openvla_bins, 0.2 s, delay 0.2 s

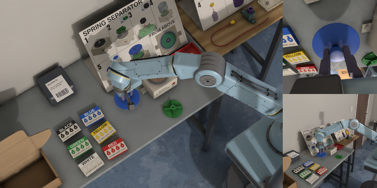R -70 12 1872, 4 46 89, 82 -53 24, 26. Camera 2521, -4 -45 -89

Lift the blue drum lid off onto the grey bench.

128 130 133 128 128 128 0
